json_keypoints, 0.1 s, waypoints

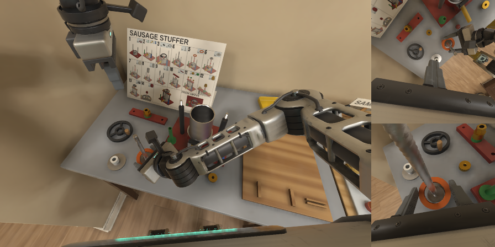R 330 116 57, 48 58 -66, 77 -63 0, 67. L 408 135 302, 0 0 -100, -98 -20 0, 0. Base. Head -4 54. Camera 113 -5 528, 59 -4 -81, -7 -100 0
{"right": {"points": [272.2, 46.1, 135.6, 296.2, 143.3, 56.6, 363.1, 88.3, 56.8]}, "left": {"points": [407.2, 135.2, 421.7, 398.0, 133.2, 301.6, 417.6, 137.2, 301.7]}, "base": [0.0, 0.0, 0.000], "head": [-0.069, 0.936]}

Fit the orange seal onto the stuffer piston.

{"right": {"points": [272.2, 46.4, 121.1, 300.4, 140.1, 42.0, 358.8, 92.1, 42.1]}, "left": {"points": [406.3, 135.2, 421.6, 397.0, 133.1, 301.5, 416.6, 137.1, 301.6]}, "base": [-0.1, 0.0, 0.000], "head": [-0.081, 0.928]}
